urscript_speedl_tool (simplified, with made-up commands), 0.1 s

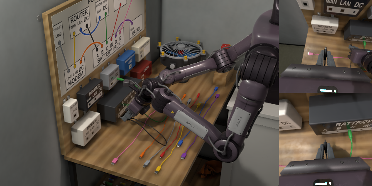R -55 1022 1536, -51 82 25, 43 0 90, 10. L -63 910 1361, -52 82 24, 41 -1 91, 10. Base. Camera 1085, 0 50 86, 100 1 0

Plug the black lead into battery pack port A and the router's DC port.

right: speedl(in_tool([0.000, 0.000, 0.000, 0.00, 0.00, 0.00]), a=5)
right: rq_move(255)
left: speedl(in_tool([0.002, 0.006, 0.003, 0.00, 0.00, 0.00]), a=5)
left: rq_move(255)
set_base([0.000, 0.000, 0.00])
